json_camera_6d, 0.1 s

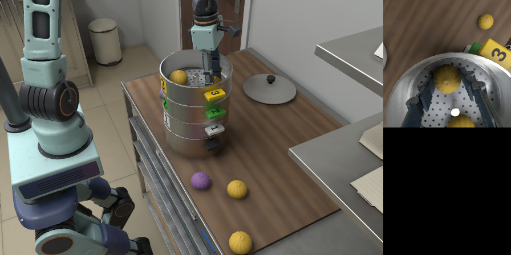R 65 -135 955, 15 77 63, -32 63 -70, 53. Base. Camera 789, -1 -75 -67
{"arm": {"position": [0.065, -0.135, 0.955], "rotation": [0.935, 0.100, -0.341, -0.324, 0.635, -0.702], "gripper": 0.053}, "base": [0.000, 0.000, 0.000]}

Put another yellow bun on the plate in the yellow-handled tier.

{"arm": {"position": [0.065, -0.135, 0.955], "rotation": [0.935, 0.100, -0.341, -0.324, 0.636, -0.701], "gripper": 0.068}, "base": [0.000, 0.000, 0.000]}
